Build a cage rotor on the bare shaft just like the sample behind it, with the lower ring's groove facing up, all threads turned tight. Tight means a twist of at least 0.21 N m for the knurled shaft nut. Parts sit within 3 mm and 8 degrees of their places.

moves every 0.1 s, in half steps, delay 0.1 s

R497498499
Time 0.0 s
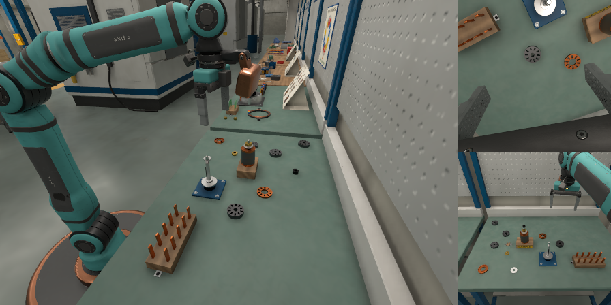C532 R489555386500600500543500590110

E494510
E481531
E468553
E463560
E472546
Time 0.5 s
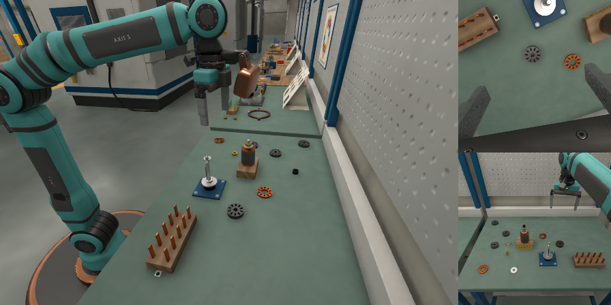C532 R489555386500600500543500590110

hold
hold
hold
hold
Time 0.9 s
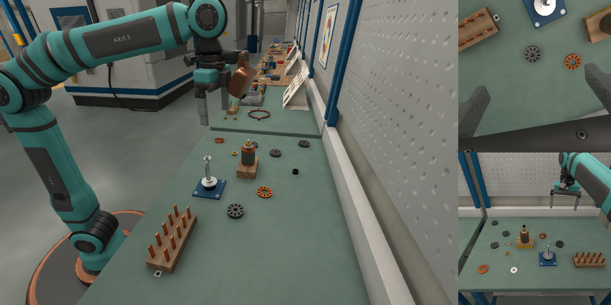C532 R489555386500600500543500590110

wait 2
R495504527501500502469
R493512559503500505500
R491536596504500509500
R489560621505500511500
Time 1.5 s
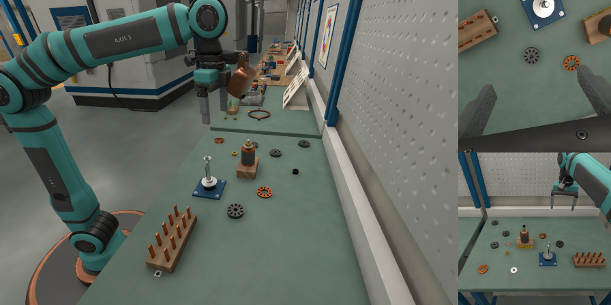C532 R488555389499600500544500590082

R489578634506500513500
R487586639506500513500
R488588641509500514500
R486588642509500514500
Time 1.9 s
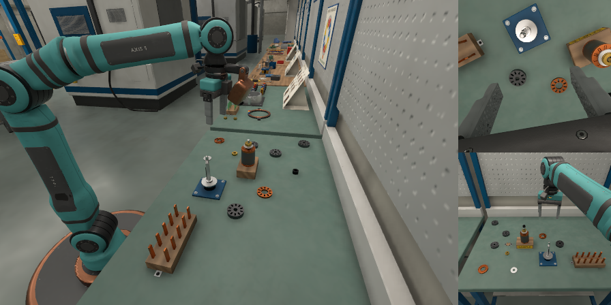C532 R487566408493600503543501590079

R488588641509500514500
R488588641509500514500
R488588641509500514500
R488588641509500514500
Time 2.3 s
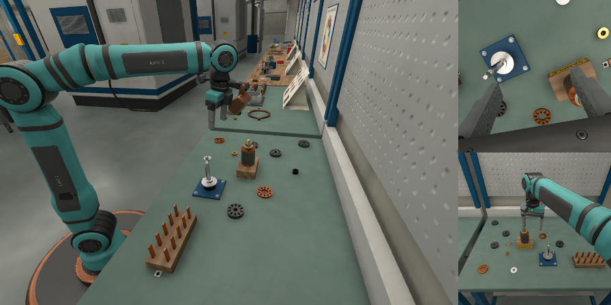C532 R486580430486599506543501590079

R488588641509500514500
R488590641509500514500
R488588641509500514500
R487588641508500512500
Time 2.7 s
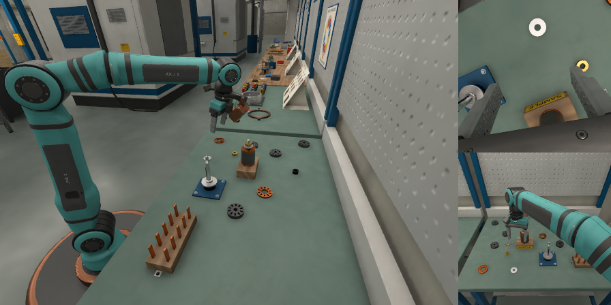C532 R484594452478597510543500590079

R487588641506500513500
R487588641506500513500
R487590641509500514500
R490590642509502514500
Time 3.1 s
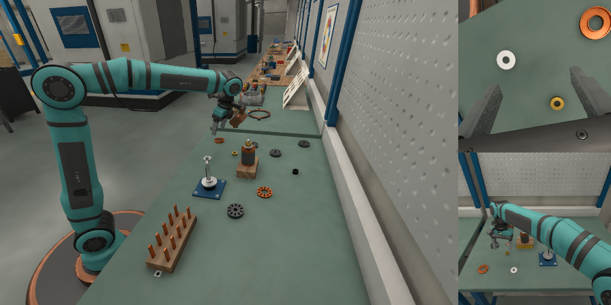C532 R483608474472595513543501590079

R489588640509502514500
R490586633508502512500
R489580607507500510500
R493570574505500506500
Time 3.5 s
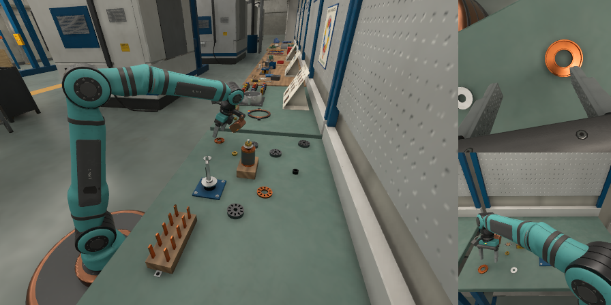C532 R481622496465592516543501590079

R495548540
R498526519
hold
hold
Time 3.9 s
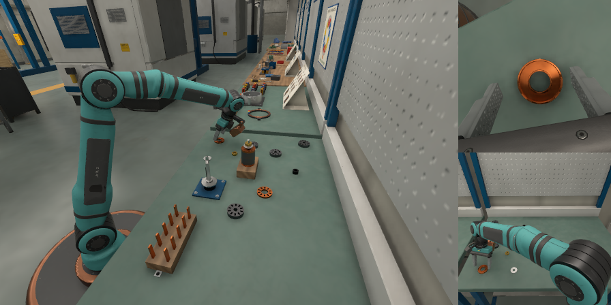C532 R481632505462591518543500590079

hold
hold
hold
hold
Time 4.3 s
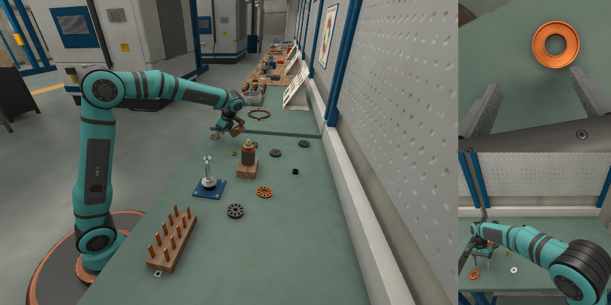C532 R481632505462591518543500590079

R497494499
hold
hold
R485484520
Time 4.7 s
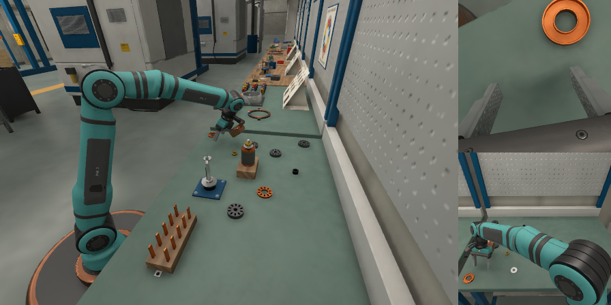C532 R481632505462591518543500590079

R471474547
R455472581
R445482599501500502500
R450502590
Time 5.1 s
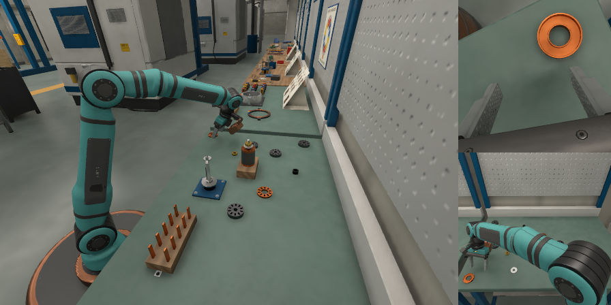C532 R478629511462591518543500590079

R461520567
R478520537
R488512517
hold
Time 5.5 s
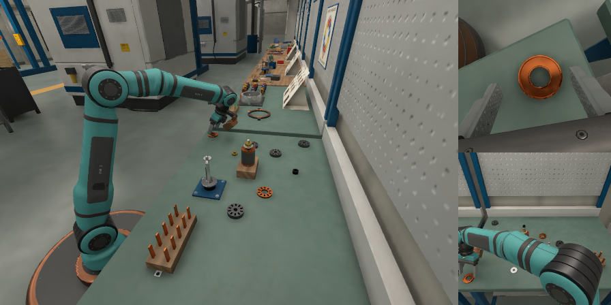C532 R471631523462591518543500590079

hold
hold
R496510502
R495522503
R493532503499500498500
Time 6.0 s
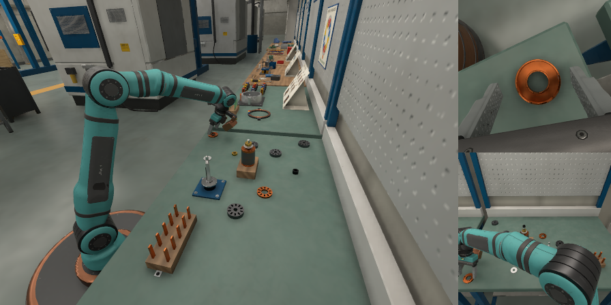C532 R471632524461590519543500590079

R495532503
R496522502
hold
hold
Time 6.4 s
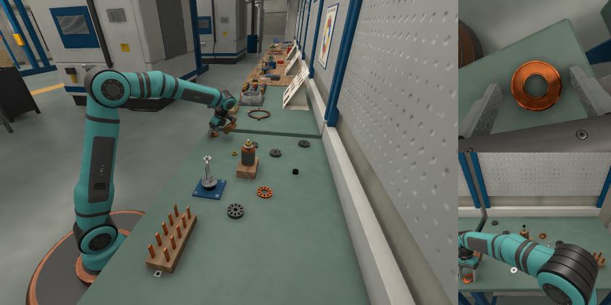C532 R470637525462591518543500590079

hold
hold
R497496499500500500470
hold
hold
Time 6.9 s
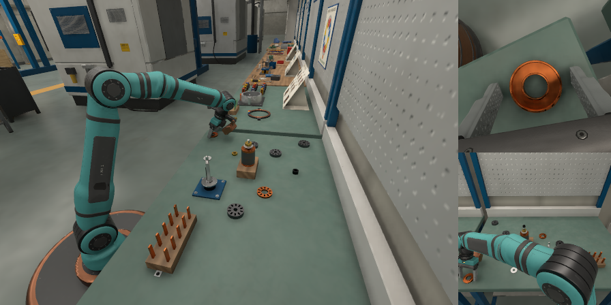C532 R470637525462591518543500590073

hold
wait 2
R498482487500500500504
R500458467
R501438433
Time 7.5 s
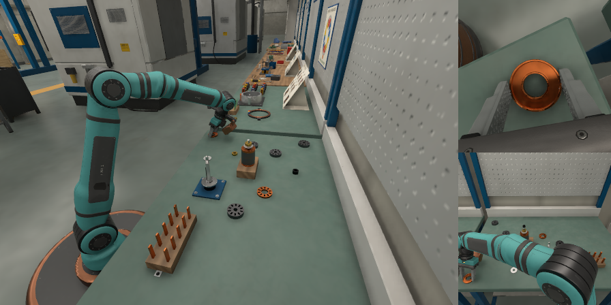C532 R470637524462591518543500590056

R503432394
R504436365
R505442349
R504444343
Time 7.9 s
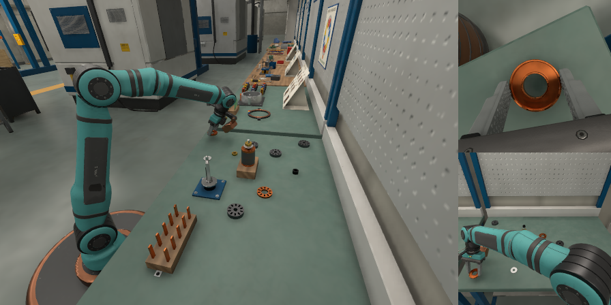C532 R471628511462591519543500590056

R503444341
R503444341
R503444341
R505446340
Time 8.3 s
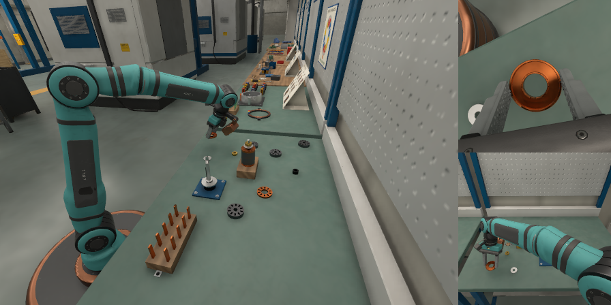C532 R472620487462590519543500590056

R505446340
R505444340
R503444341
R503444341
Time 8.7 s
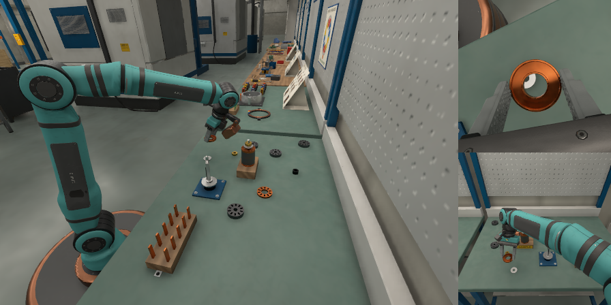C532 R473612463462590519544499590056

R505446340
R505446340
R505446340
R504444343
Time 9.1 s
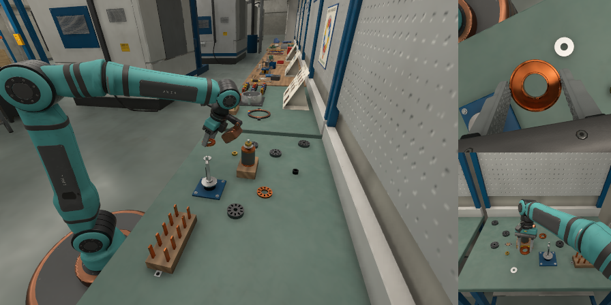C532 R474604438462591519544500590056

R504444343
R504460361
R503486392
R500504431
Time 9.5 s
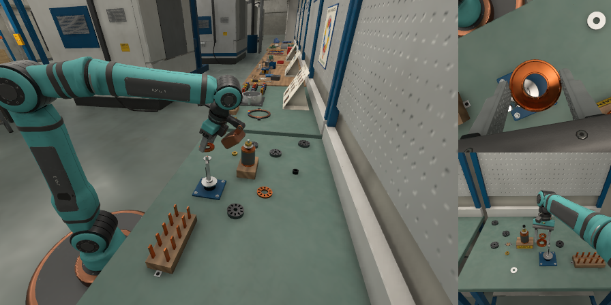C532 R475596414462591519544499590056

R500510464
hold
hold
hold
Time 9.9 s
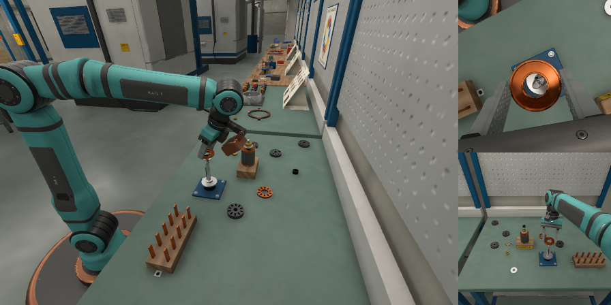C532 R475597406462591518543500590056

hold
R497516499
R497536499
R497558499
R497568499
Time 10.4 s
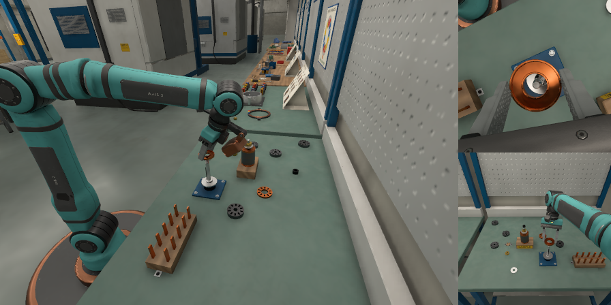C532 R475599406462591518543500590056

R497572499
R497576499
R497578499
R497580499
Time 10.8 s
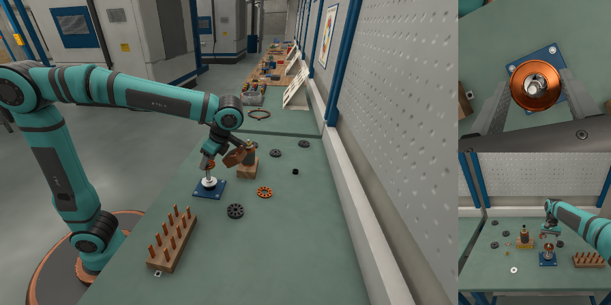C532 R475610406462591518543500590056

R497574499
R497566499
R497550499
R497534499
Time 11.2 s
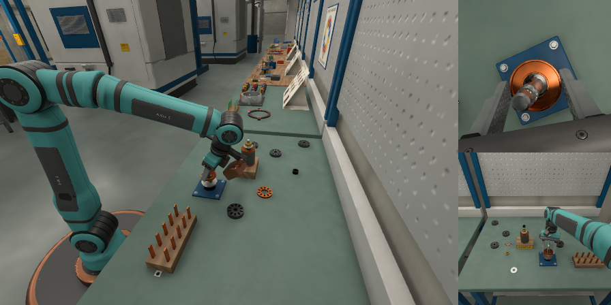C532 R475623406462591518543500590056

R499518498
hold
R497502499
hold
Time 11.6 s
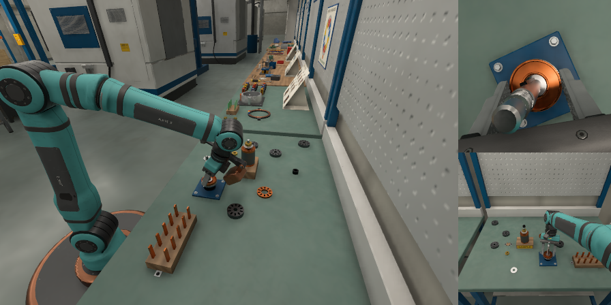C532 R475627406462591518543500590056

hold
R497498499500500500523
hold
hold
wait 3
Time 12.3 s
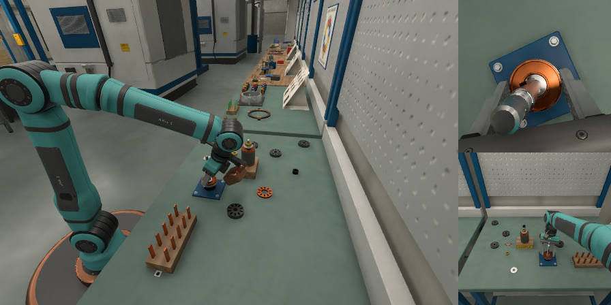C532 R475627406462591518543500590058

hold
hold
R505480496
R517450490
R532414483
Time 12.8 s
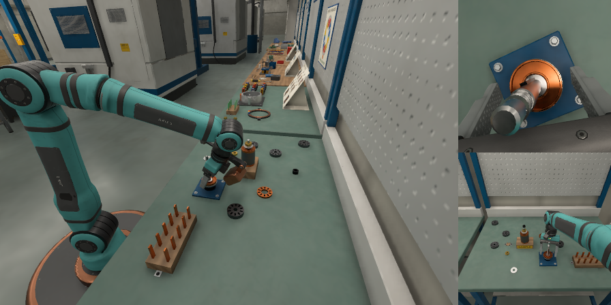C532 R475627406462591518543500590079

R542384477
R550366476
R556358478
R567366492
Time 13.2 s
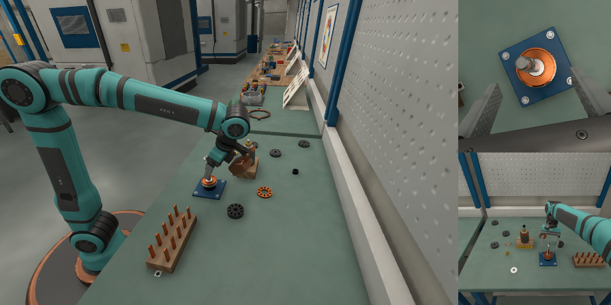C532 R481612403462591518543500590079

R583384516
R596418547
R603460577
R605496598
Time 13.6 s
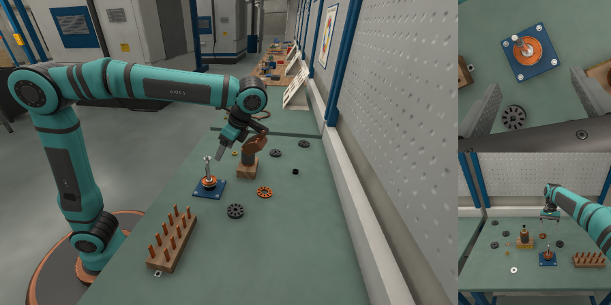C532 R494594403462591518543500590079

R603518608
R601530614
R599534615
R598536617502500499500
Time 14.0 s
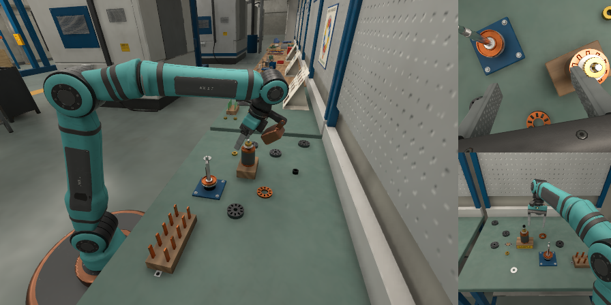C532 R510594419462591518543501590079

R600536616
R598536617
R599536615
R599538615
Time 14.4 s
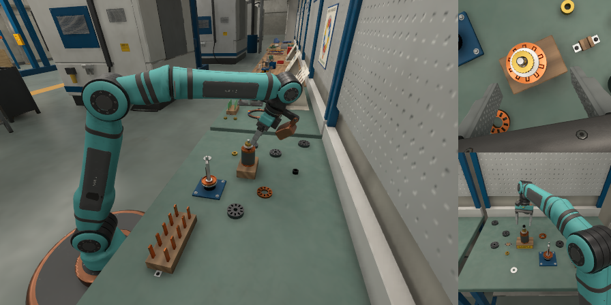C532 R526600437462591518543501590079

R598540613
R593548609
R585562599502498499500
R570580582
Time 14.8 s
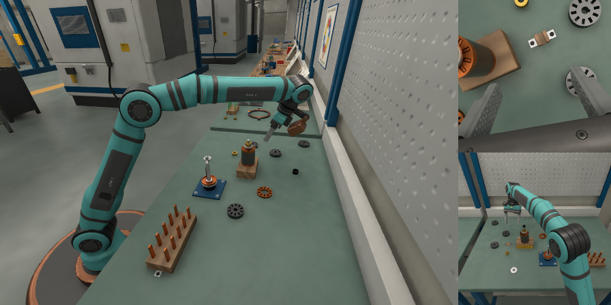C532 R541606454462591518543500590079

R550598560
R531602539
R515596519
R504572509
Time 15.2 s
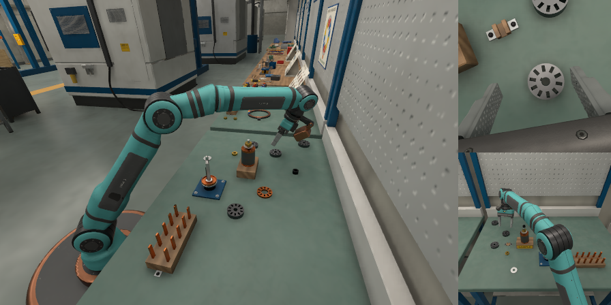C532 R551620465461591518542500591079

R499542503
R498516501
hold
hold
